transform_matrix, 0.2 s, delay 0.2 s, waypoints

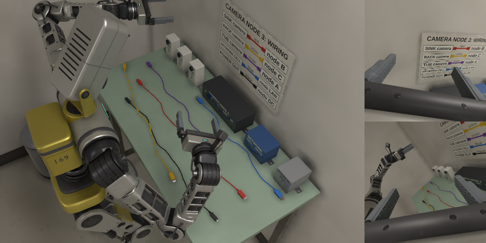R 353 -197 353, 35 94 -7, 86 -35 -38, 110. L 480 285 424, 97 -20 -11, -22 -97 -11, 110. Base. Camera -14 -808 1222, 29 56 -78, 89 -45 1
right matrix: 0.381 0.858 0.346 0.353 -0.072 -0.345 0.936 -0.197 0.922 -0.381 -0.070 0.353; gripper: 0.110
left matrix: 0.084 -0.216 0.973 0.480 -0.135 -0.970 -0.203 0.285 0.987 -0.114 -0.110 0.424; gripper: 0.110
base: 0.000 0.000 0.000

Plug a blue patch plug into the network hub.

right matrix: 0.380 0.858 0.346 0.353 -0.072 -0.346 0.936 -0.198 0.922 -0.381 -0.070 0.353
left matrix: 0.235 -0.051 0.971 0.481 0.079 -0.994 -0.072 0.328 0.969 0.093 -0.229 0.378
